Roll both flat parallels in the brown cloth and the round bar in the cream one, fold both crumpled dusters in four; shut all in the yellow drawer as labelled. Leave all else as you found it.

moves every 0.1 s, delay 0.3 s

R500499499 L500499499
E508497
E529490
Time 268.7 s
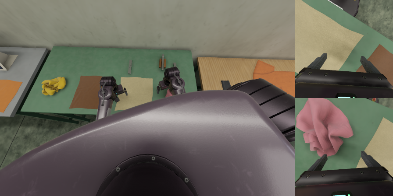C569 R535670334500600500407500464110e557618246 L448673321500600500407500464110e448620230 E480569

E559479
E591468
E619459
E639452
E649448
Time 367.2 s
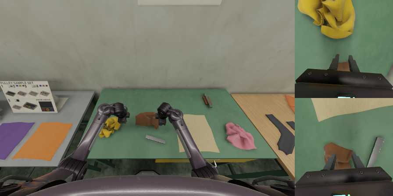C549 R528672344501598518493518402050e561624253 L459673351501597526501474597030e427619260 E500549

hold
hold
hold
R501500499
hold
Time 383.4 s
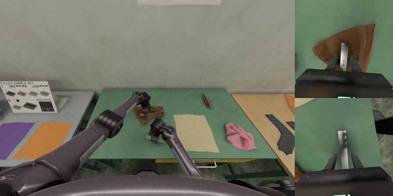C549 R516688316500600500472500404046e559625238 L497687369501600499499501600040e464590297 E500549

R500503499 L499502497
hold
hold
R499499499500500500460 L499498497500499501460
R500499499500500500460
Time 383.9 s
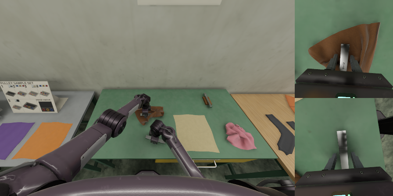C549 R516690316500600500472500404046e560625239 L497690369501600500499500600040e467588297 E500549

R500499499500500500460 L499497496500500500500
hold
R499500499500500500470
hold
hold
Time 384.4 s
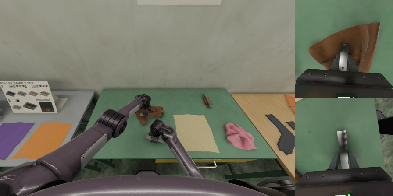C549 R516690316500600500472500404025e559625239 L497690369500600499499501600025e467588297 E500549

hold
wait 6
R500494499 L497495497e494506498
R501489499 L495493497e489512496
R502488499 L493492497e488513495
R504489499 L492492496
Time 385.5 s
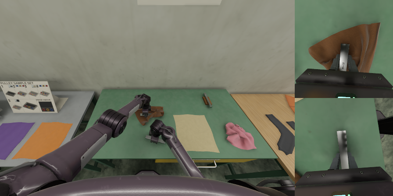C549 R516690316500600500472500404025e559625238 L497690369500600500499500600024e466589297 E500549

R510492500500499500500 L490492496
R517495503500498500500 L488493497
R527497506501497500500 L486494497
R536497509501495500500 L485495497
R543497511500494499500 L483495496
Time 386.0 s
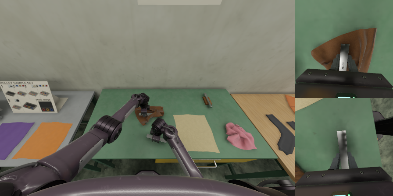C549 R521685317500600500474499403025e558625236 L492687369500600500499500600024e459597293 E500549

R547497513500494499500 L482496495
R549497513500493500500 L482496495
R548497513500493500500 L482495495
R545498512500494499500 L482495495
R541498511500495499500 L484495495
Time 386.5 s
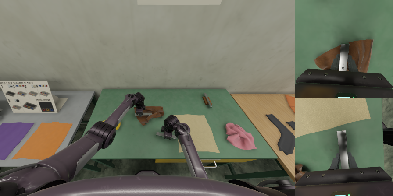C549 R542685323500600500484500401025e557625237 L484686367500600500499500600024e452603289 E500549

R535499509500496500500 L484495492
R530500508501496500500 L486495489
R527501506501496499500 L487495484
R526501506500497499500 L487494481
R524503506500497500500 L487495479
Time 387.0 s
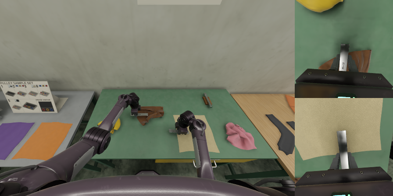C549 R566685330499600500495500400025e559625244 L474684364500600500499500600024e447608284 E500549

R521503506 L488495479
R512502502500499500500 L492496487
R504499500 L497498495
hold
hold
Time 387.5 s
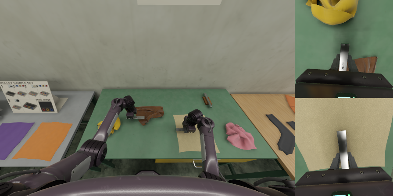C549 R578688334500600500500500400025e564624249 L468682355500600500499500600024e444615274 E500549

hold
hold
R499497498
R498497497 L500498499
hold
hold
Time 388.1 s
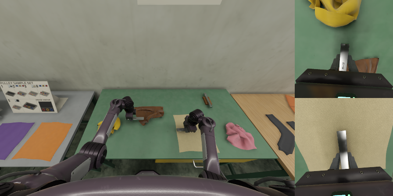C549 R578688334500600500500500400025e565624249 L468682355500600500499500600024e445615274 E500549

hold
R500500499 L499498479
R500501499 L498498460
R499500498 L496499453500500499500
R499500498 L495499456
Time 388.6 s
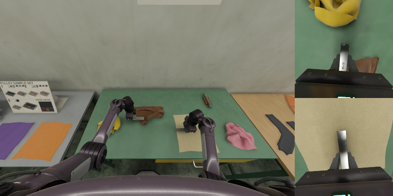C549 R578688333500600499500499400025e565624248 L468682349500600500499500600024e445617270 E500549

R499501499 L493500459
L492501462
R500500500 L492501465
R500500499 L491501468
L489501470
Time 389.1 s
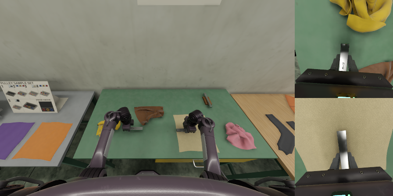C549 R578689334500600500500500400025e566624250 L465682329501600500499500600024e449624249 E500549

L488501473
L484501475
L478501477
L470502479
L464503480e495499480
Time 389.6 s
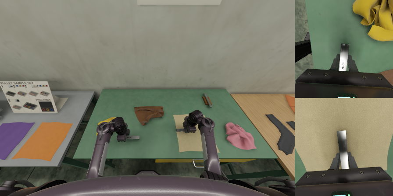C549 R578690334500600500500500400025e566624250 L458683312500600500499500600024e450625233 E500549

R499498499 L462504481e494498481
L463504483e496499488
L470504488e496501495
L479504493e494502499
L488505496e489501500
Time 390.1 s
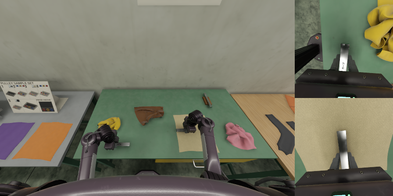C549 R578690334500600500500500400025e566624250 L440686303501600500499500600024e448624223 E500549

L494506498e487501499
L497506499e488501499
R500499499501500500520 L498505499500500500520e491500500
L499502499e496501501
hold
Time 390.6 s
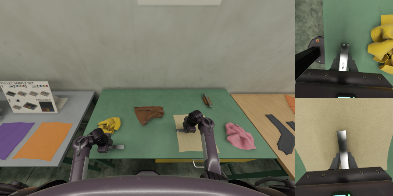C549 R578690334500600500500500400025e566624250 L434690301500600500499500600024e442624221 E500549

hold
hold
hold
R499498499 L500499499
R498491499 L501491500500501500500
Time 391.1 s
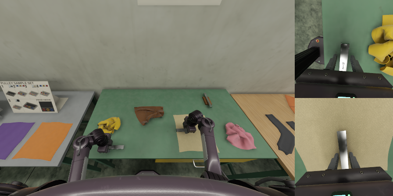C549 R578690335500600500500500400045e567624250 L434690302500600500499500600044e441624222 E500549

R497483500 L503483501
R495480501 L506479502501501500500e537500508
R493480503499500500497 L508479503500502500497e534498506
R490486505499501500497 L510484508e521499509
R486492507 L514491514e506501512
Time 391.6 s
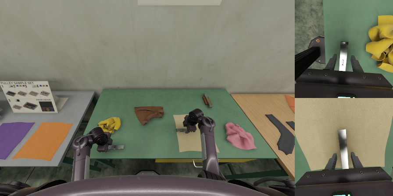C549 R577684335500600501500501400045e562624250 L435684302500600500500500600044e452624224 E500549

R480496510 L517495522500500500495
R476496513501500500496 L521496529500500500496
R474496515 L525496535
R471497516500500500500 L528496540
R469497518 L530496543
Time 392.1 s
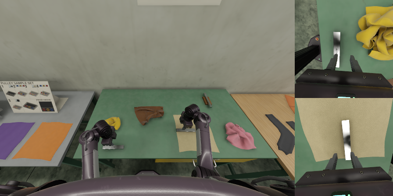C549 R566679341500600500499500400038e559623255 L445679315500600499501501600037e457624232 E500549

R468498518500500500495 L529496544501499500495
R468498518 L528497543
R469498517 L527497541
R472498516 L525497537
R474498514 L523498533
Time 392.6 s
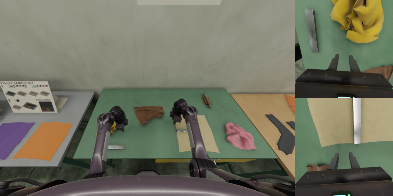C549 R551679350500600500499500400033e558621263 L459677337500600500501500600032e451623253 E500549

R477500512 L519501528
R479502511501500500497 L516504524501501499497
R480504509 L514507521
R482505508 L512508518500500500500
R490503505 L507504510
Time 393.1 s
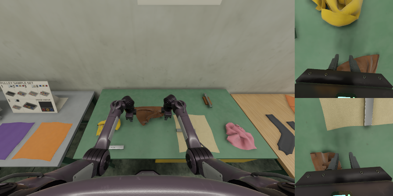C549 R536679358500600500499500400033e556617272 L471678355500600500501500600032e449616272 E500549

hold
R500498498 L501499498
hold
hold
hold
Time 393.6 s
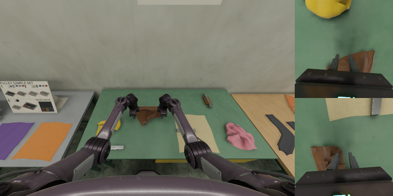C549 R532681361500600500499500400030e555615275 L474681360500600499501501600029e449612278 E500549

hold
hold
hold
B501500500
B506499500
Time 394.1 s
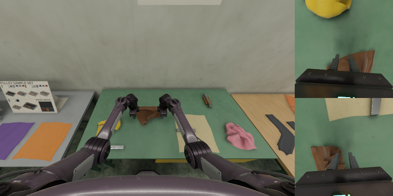C549 R532681361500600500499500400030e555615275 L474681360500600500501500600029e449612278 E500549

B516498500
B527498500
B533497500
B535497501
B532497501
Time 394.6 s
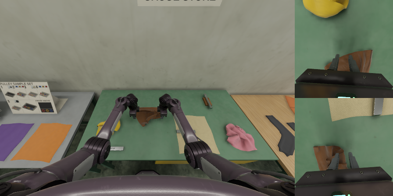C548 R532680362500600501499501400030e555614276 L474681362500600500501500600029e448612279 E500549

B524498500
B512499500
hold
hold
hold
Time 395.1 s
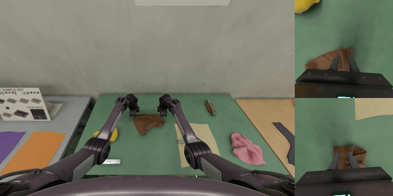C549 R532681359500600500499500400030e555615272 L474681358500600499501501600029e448613274 E500549

hold
hold
hold
hold
hold
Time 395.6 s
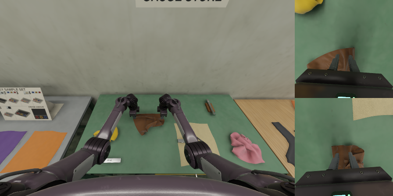C549 R532681361500600500499500400030e555614276 L475681360500600499501501600029e449612278 E500549

hold
hold
R501505505 L499505505
R502510512 L497510510
R503511513 L496510510
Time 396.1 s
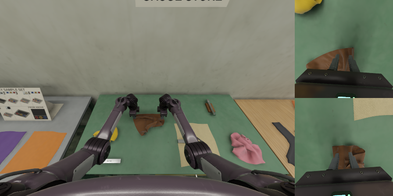C549 R532681361500600500499500400030e555615276 L474681360500600500501500600029e449612278 E500549

R503510509 L497509508
R502508505 L498508505501500500500
R501507502 L499508501
R501508500 L499508499
R501509499 L500509499
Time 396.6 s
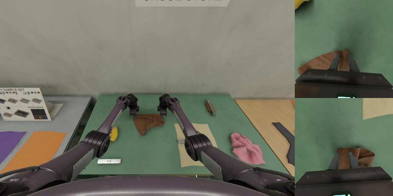C549 R533687366500600500499500400030e556610282 L473687365500600500501500600029e448608284 E500549

R500507498 L500507499
R500505499 L500504499
L500502498
hold
hold
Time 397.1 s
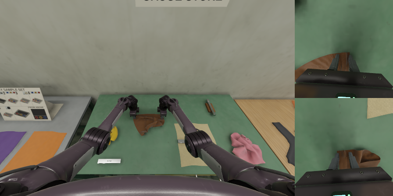C549 R533691367500600500499500400029e556608285 L473691366500600500501500600029e448606286 E500549

hold
R500502498500500500496 L500502498500500500496
hold
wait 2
R500502498
hold
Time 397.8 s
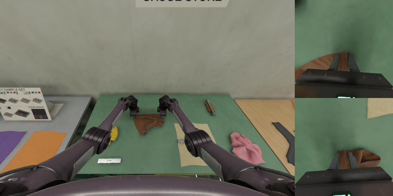C549 R533691368500600501499501400026e556608286 L473691367500600501501499600026e448606287 E500549

R500502498499500500495 L499502497500500500495
hold
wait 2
R500502497500500500496 L500502497499499500495
hold
hold
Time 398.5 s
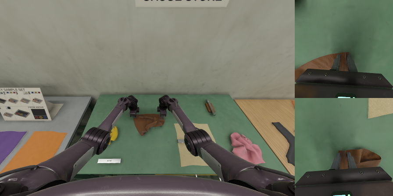C549 R533691368500600500500500400021e556608286 L473691366500600501501499600021e448606286 E500549

hold
R500502496499500500496 L499502496500500500496
hold
hold
hold
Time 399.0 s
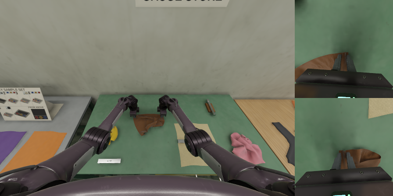C549 R533691368501600501500501400013e556608285 L473691366500600501501499600013e448606286 E500549

R500502496500500501496 L499502496499500500496
hold
R500502496499500500500
hold
R500502496499501500497 L499502496499500500497
hold
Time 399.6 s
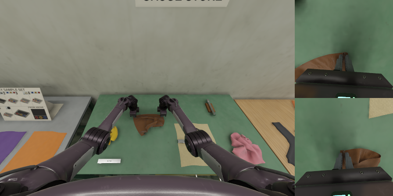C549 R533691368500600501500501400009e556608285 L473691366500600501501499600008e448606286 E500549

R501502496500500500504 L500502495499500500504
hold
R501502496499500500497 L499502495499500501497
hold
hold
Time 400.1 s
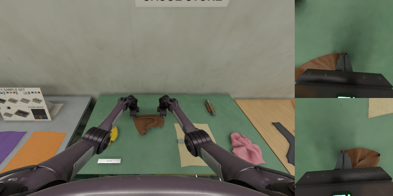C549 R533691368500600501500501400003e556608285 L473691366500600501501499600003e448606286 E500549

hold
hold
hold
hold
hold
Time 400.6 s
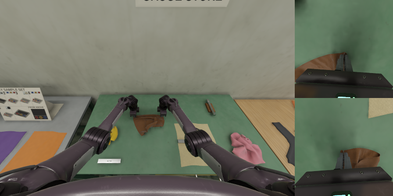C549 R533691368500600501500501400002e556608285 L473691366500600501501499600002e448606286 E500549

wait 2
R501492495504500500500 L499493494504500500500
R501482493509500500500 L499483493509500500500
R501476492511500500500 L500475493511500499500
R501474493512500500500 L500473493512500499500
R500474495512500500500 L499474495512500500500
R500474496512501499500 L499474497512500500500
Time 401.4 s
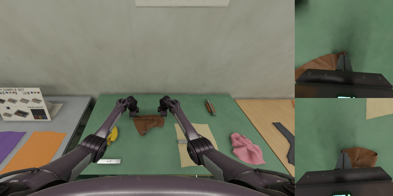C549 R533684365500599512500512401002e560615275 L473684364500599512501488599002e443613276 E500549

R501473497513500499500 L499474498513500500500
R500473496513500500500 L499473497513500500500
R500472495514500500500 L499472496513500500500
R501471495514500500500 L499471496514500499500
R501470496514500500500 L499470496514500499500
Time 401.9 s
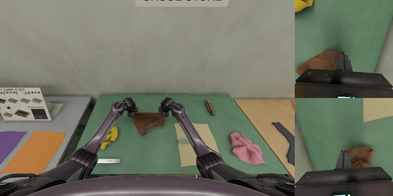C549 R533668364501593538499538407002e569620263 L472668363500593538501462593002e433618265 E500549

R501469497514500500500 L499469497514500500500
R501468498514500500500 L499469498514500500500
R501468498514500500500 L499468499514500500500
R501466499514500499500 L499466499514500500500
R501464499514500499500 L499464499514500500500
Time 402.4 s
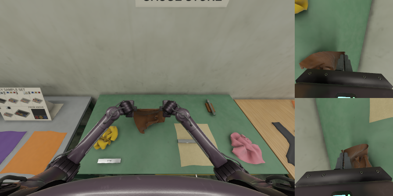C549 R533653363500581559499559419002e586617258 L472653362500581559501441581002e416615260 E500549

R501463499514500500500e528478510 L498462499514500500500
R501462499514500500500e526476512 L498461499515500500500
R502460499514500499500 L499460499515500500500
R502459500515500499500 L499460500514500500500
R502458500515501500500 L499458501514499500500
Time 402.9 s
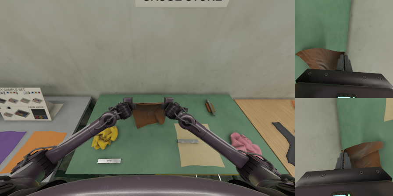C549 R533633362500562578500578438002e603605262 L472633362501562578500422562002e399602264 E500549

R502461500513501500500 L498460500514499500500
R502476500508500499500 L497476500509500501500
L498492500
R501498499501501500500 L498498499501499500500
hold
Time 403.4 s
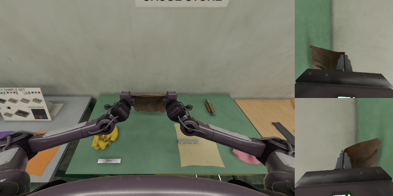C549 R534614362500543590500590457002e612590272 L472614362502543590501410543002e391587273 E500549

hold
R502500500500501499500 L499500500
hold
hold
hold
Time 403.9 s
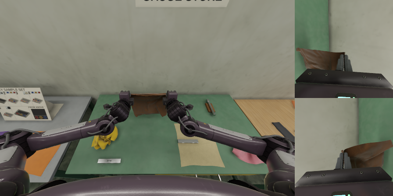C549 R534613362500542591500591458002e612590272 L472613362502542591500409542002e391586273 E500549

hold
hold
hold
hold
hold
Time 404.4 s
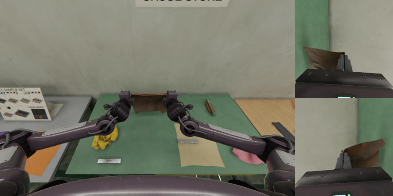C549 R534613362500542591500591458002e612590272 L472613362502542591500409542002e392586273 E500549

hold
hold
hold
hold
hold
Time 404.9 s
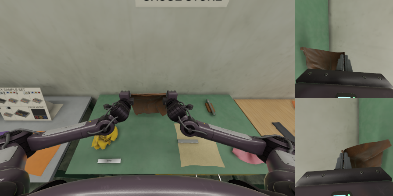C549 R534613362500542591500591458002e612590272 L472613362502542591500409542002e392586273 E500549

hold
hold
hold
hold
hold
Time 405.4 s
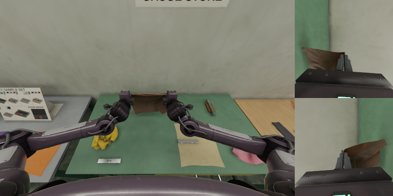C549 R534613362500542591500591458002e612590272 L472613362502542591500409542002e392586273 E500549

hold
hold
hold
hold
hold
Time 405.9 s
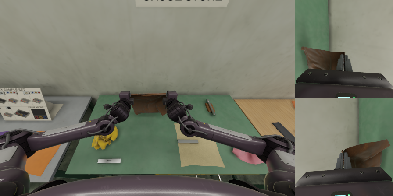C549 R534613362500542591500591458002e612590272 L472613362502542591500409542002e392586273 E500549

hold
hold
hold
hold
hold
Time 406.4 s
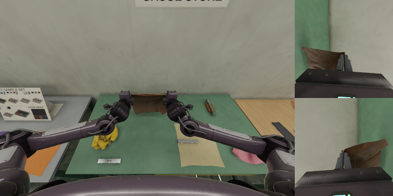C549 R534613362500542591500591458002e612590272 L472613362502542591500409542002e392586273 E500549

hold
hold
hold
R501500496 L498501496499499501500
R502501478497501500500 L498501478496499501500
R502502460494501500500 L499501460494499501500
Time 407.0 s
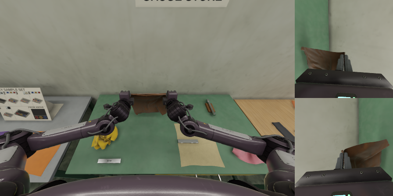C549 R534613362500542591500591458002e612590272 L472613362502542591500409542002e392586273 E500549

R501501459494501499500 L499501459495499501500
R501501468495501499500 L498502468496499501500
R501503474496501499500e495478524 L499503474496499501500
R500504475496501499500e491465533 L499503476495499501500
R501503476495501499500 L499503476495499501500
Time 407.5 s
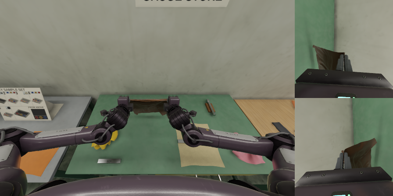C549 R534614347499549587499587451002e614582277 L472614346501549587500413549002e389579277 E500549

R502502476496501499500 L499503474496500501500e503475514
R502502472495501499500 L499502472496500501500e504475514
R502503470495501498500e498472508 L499503471495499501500e505480510
R502504473495501498500e497482505 L499504474495499501500e503488507
R501504479495501499500e484486516 L500505478495499501500e513489516
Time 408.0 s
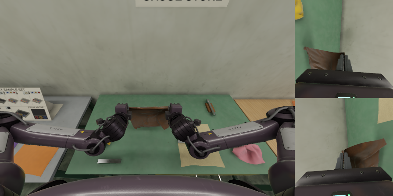C549 R534615333499556583499583444002e612560290 L472615332502556583500417556002e389564283 E500549

R501506484495501499500e473487525 L499506484495499501500e524487527
R501506490496501499500e477494519 L497506490496499502500e521492519
R501507494496500499500e490508508 L498507494496499502500e509506509
R501508496497500499500e502517498 L499508497497499501500e500517498
R502511498498501499500e508524491 L499511499498499501500e495525490
